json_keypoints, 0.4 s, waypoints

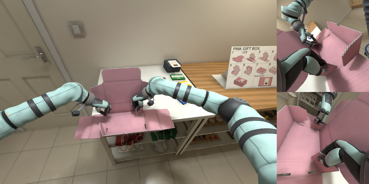R 514 -70 911, -17 0 -99, 56 82 -10, 0, tips 16 37 102, 17 46 104, 3 43 103. L 501 106 919, 1 0 -100, -13 99 0, 0, tips 10 -33 103, 17 -41 105, 3 -44 105. Base. Head -8 38. Camera 120 -13 1412, 73 -11 -68, -14 -99 1
{"right": {"points": [534.5, -70.4, 1029.5, 508.5, -78.4, 912.2, 519.7, -62.0, 910.3], "thumb": [16.1, 36.6, 101.9], "index": [16.9, 45.9, 103.8], "middle": [2.8, 43.3, 102.6]}, "left": {"points": [499.0, 105.9, 1038.6, 499.3, 115.5, 918.6, 502.0, 95.7, 918.7], "thumb": [9.6, -33.4, 103.4], "index": [17.5, -40.7, 105.0], "middle": [2.6, -44.3, 104.6]}, "base": [0.0, 0.0, 0.000], "head": [-0.140, 0.657]}

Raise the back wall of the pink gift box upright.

{"right": {"points": [539.7, -71.8, 1012.8, 510.1, -80.6, 896.4, 521.5, -64.4, 894.0], "thumb": [18.8, 65.3, 83.4], "index": [16.3, 25.0, 92.1], "middle": [3.7, 36.7, 99.3]}, "left": {"points": [499.1, 107.3, 1029.2, 497.9, 117.5, 909.2, 500.5, 97.7, 909.2], "thumb": [18.7, -68.6, 80.1], "index": [14.6, -15.6, 89.0], "middle": [4.5, -31.2, 97.4]}, "base": [-0.3, 0.0, 0.000]}
